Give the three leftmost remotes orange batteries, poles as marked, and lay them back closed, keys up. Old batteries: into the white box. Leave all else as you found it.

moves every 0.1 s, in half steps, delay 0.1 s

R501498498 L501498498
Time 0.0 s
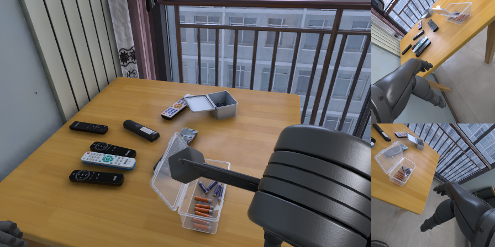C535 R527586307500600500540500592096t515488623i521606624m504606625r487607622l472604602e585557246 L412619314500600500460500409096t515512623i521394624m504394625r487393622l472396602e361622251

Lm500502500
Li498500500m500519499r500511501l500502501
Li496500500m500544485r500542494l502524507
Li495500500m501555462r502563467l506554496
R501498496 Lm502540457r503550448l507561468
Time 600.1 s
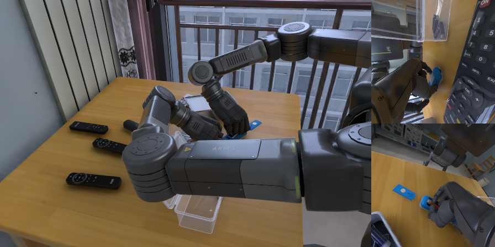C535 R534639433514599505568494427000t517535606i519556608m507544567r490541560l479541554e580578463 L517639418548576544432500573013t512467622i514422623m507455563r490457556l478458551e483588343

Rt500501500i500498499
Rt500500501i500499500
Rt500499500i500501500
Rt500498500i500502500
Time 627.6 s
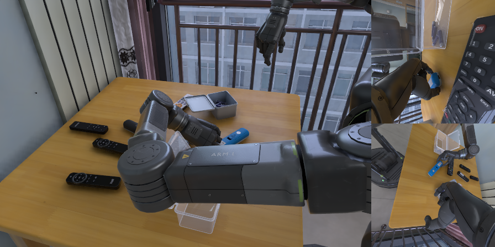C535 R570596477517597519435525428041t515508617i515585618m506544574r490540566l478539559e651555482 L515640414546577544431501572021t515477624i515426625m506455563r490459557l478459551e482588338

L502466501t501493499i501508499
L505450504505500497500t500494499i500507499
L509442507508500494500t500495499i500505499m500500501r500499501l500500501e495478496
L514434510509500490500t500495499m500500502r500500501e494478498
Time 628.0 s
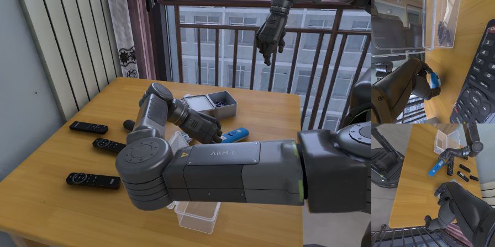C535 R570596477517597519435525428041t515508617i515585618m506544574r490540566l478539559e651555482 L516632415548575546431500572022t515477624i515426625m506455563r490458556l478459551e481585337

L520428516509500488500t500496499i501504499r500500502l501500502e497482503
L529430522512500487500m500501502l501501502e501490511
L533428530514500487500i500504500m500501502r500501502e505500518
L537432533514500487500t500496500e508512525
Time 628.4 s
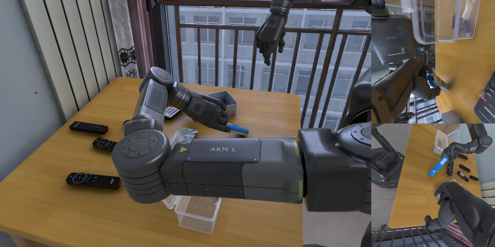C535 R570596477517597519435525428041t515508617i515585618m506544574r490540566l478539559e651555482 L520619419553568551430500572022t515478624i516426625m506456566r490458558l479459553e481583338

L537436533511500489500i500504500m500500502r500500501l500500501e507508527
R501498498 L523426521509500490500r500500501e503488519
L511416507506500493500e501482511
L501440498
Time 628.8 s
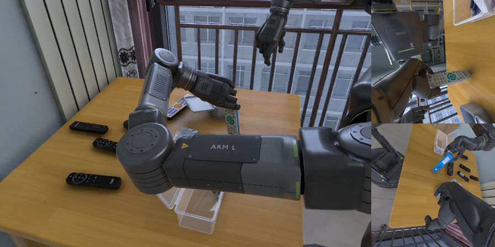C535 R570596477517597519435525428041t515508617i515585618m506544574r490540566l478539559e651555482 L526604425558560556431500572022t515478625i515426625m506456568r490459560l478460554e482583342

L501476496502500499500m500500501r500500501l501500501
hold
hold
hold
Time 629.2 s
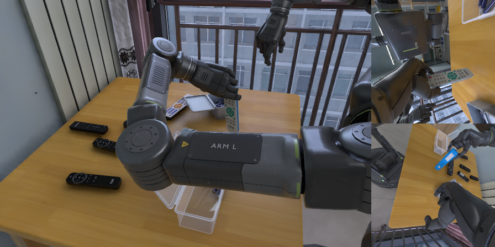C535 R570596477517597519435525428041t515508617i515585618m506544574r490540566l478539559e651555482 L526599425558559556430500572022t515478625i515426626m506456569r490459561l479460555e482581343

hold
hold
L501500496
hold
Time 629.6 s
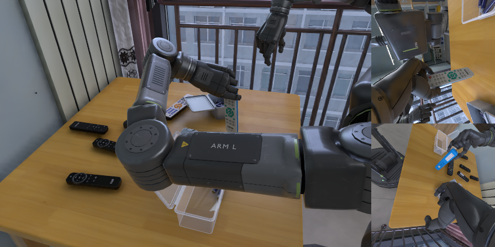C535 R570596477517597519435525428041t515508617i515585618m506544574r490540566l478539559e651555482 L527599425558559556430500572022t515478625i515426626m506456569r490459561l479460555e482581343

L501498496
hold
hold
Lt500492498i501508499
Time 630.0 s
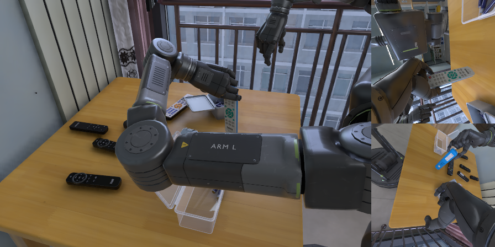C535 R570596477517597519435525428041t515508617i515585618m506544574r490540566l478539559e651555482 L527599424558559556430500572022t515478625i515426626m506456569r490459561l479460555e482581342

Lt500486497i502513498m500500499r500500499l500500499
Lt500483495i502517496m500500497r500500497l500500498
hold
Lt501483496i501518496m500500497r500499497l500499498
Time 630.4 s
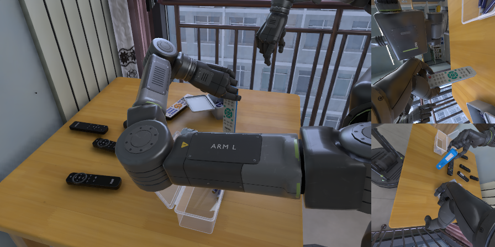C535 R570596477517597519435525428041t515508617i515585618m506544574r490540566l478539559e651555482 L527599424558559556430500572020t515476624i516427625m506456567r490459559l479460554e482581342

Lm500500497l500499498
Lt502482496m500499498r500499498
B501499495
B506496482
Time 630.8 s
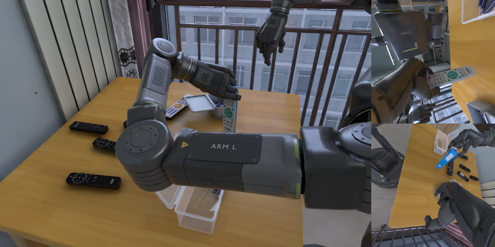C535 R571596477517597519435526428041t515508617i515585618m506544574r490540566l478539559e651555482 L527599425558559556431500572020t515476624i515427625m506455564r490457557l478459552e482581343

B511492464
L501500502 B516489448
B518487439
B518487438
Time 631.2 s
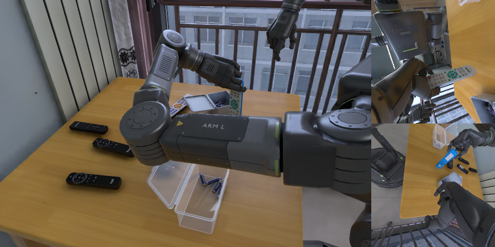C535 R584596487520597517427526436041t515508617i515585618m506544574r490540566l478539559e661555482 L534599439564559549439500579020t515476624i515427625m506455564r490457556l478459552e481581359

B516488444
L502494494500500500500 B513491457
B508495475
hold
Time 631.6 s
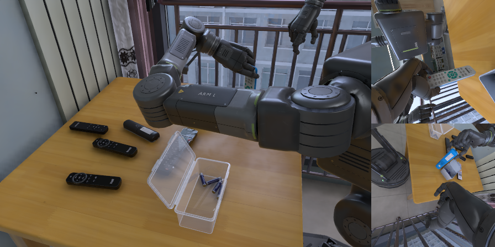C535 R603596497521597513419525448041t515508617i515585618m506544574r490540566l478539559e681555480 L547599458571559539452500588020t515476624i515427625m506455564r490457556l478459552e482581388

hold
L498498493
hold
hold
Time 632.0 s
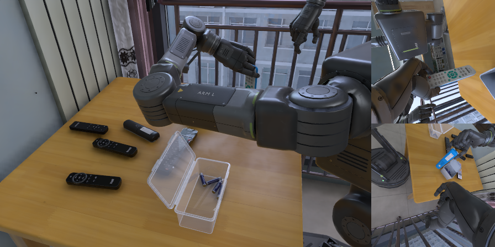C535 R603596496522597514418526448041t515508617i515585618m506544574r490540566l478539559e682555480 L547599457571559539452500588020t515476624i515427625m506455564r490457556l478459552e482581390

hold
hold
hold
L465488476492476512500
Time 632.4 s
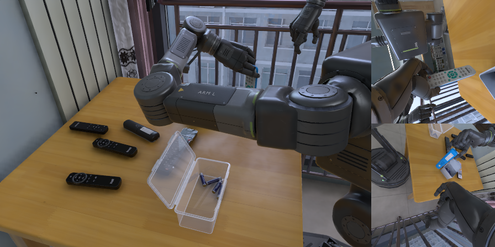C535 R603596497522597513418525448041t515508617i515585618m506544574r490540566l478539559e682555480 L547599458571559539452500588020t515476624i515427625m506455564r490457556l478459552e482581390

L432478454483450524500
L412470443478438529500t500483496m500500499r499499499l500499499e445450390
L414472443474438526500e460448398
L417474448469438523500e473452410
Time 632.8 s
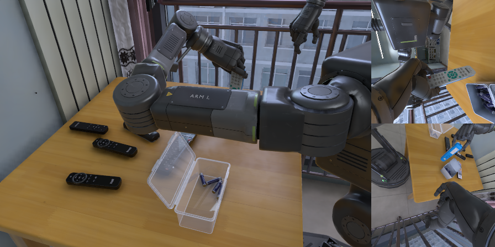C535 R603596497522597513418525448041t515508617i515585618m506544574r490540566l478539559e682555480 L533596450546574550426500568020t515476624i515427625m506455563r490457556l478458551e475576376

L414476450468438520500e482458416
L414478451465438515500e488464424
L414480451464438511500e493468434
L413482453462438508500
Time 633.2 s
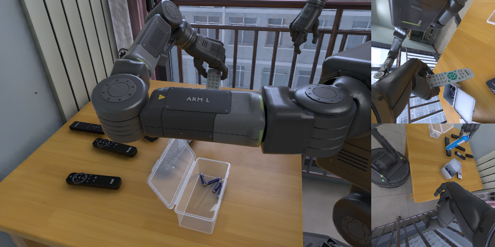C535 R603596497522597513418525448041t515508617i515585618m506544574r490540566l478539559e682555480 L514593440514589544404501529020t514476624i515427625m506455563r490457556l478458551e470567358

L413486453463438506500
L413492455463440500500
L411494455462438496500
L408498456463438492500
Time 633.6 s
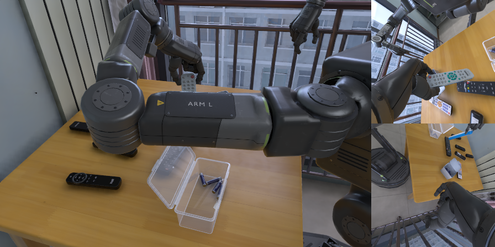C535 R603596497522597513418525448041t515508617i515585618m506544574r490540566l478539559e682555480 L495591429498598521401501486020t514476624i515427625m506455563r490457556l478458551e470563347

L407502454463438490500e502492469
L407508454465440484500
L405510453468438481500
L405514453469438477500t503482496
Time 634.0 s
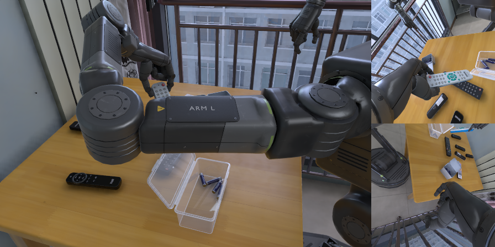C535 R603596497522597514418525448041t515508617i515585618m506544574r490540566l478539559e682555480 L476592419504600495417501445020t513476624i515427625m506455563r490457556l478458551e470562340

L405514453471438476500
L404516451476438473500
L406516451481440472500e501504488
L417522454485448473500
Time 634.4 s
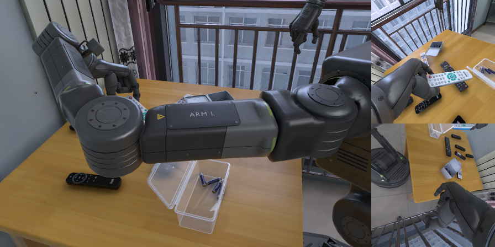C535 R603596497522597514418526448041t515508617i515585618m506544574r490540566l478539559e682555480 L455596408532593484454501411020t514476624i515427625m506455563r490457556l478458551e471565335

L430530462490456476500
L451542480496474491500
L468550497500490508500
L464546511506500524500
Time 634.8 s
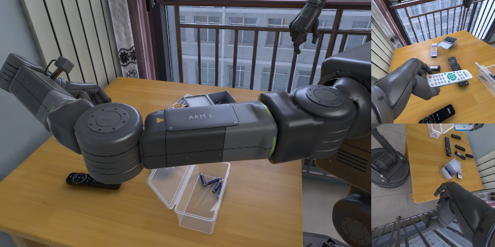C535 R603596496522597514418526448041t515508617i515585618m506544574r490540566l478539559e682555480 L444603403544589488473500404020t514476624i515427625m506455563r490457556l478458551e471567335

L452538516509500534500
L446540516510500538500
L446550514509500536500
L451560513509500529500
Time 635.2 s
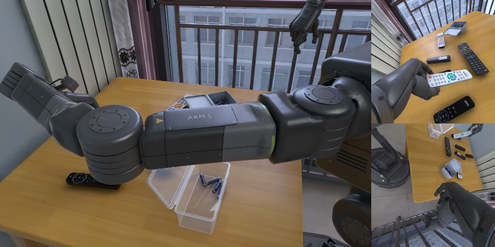C535 R603596497522597514418526448041t515508617i515585618m506544574r490540566l478539559e682555480 L433613406522597493473500404020t514476624i515427625m506455563r490457556l478458551e470569336

L458564511506500522500e497514518
L470566510505500518500e498514514
L479562507505500514500
L489556503503500511500
